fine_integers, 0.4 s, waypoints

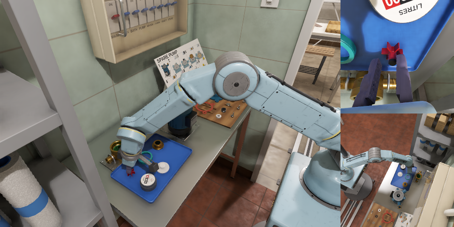R 638 330 38, 20 8 -98, -39 92 0, 24. Camera 225 606 625, 50 -64 -59, -80 -60 -3
63773,33037,3817,-5761,28718,651,2437

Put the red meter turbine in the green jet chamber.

63775,33013,3779,-5763,28727,651,37
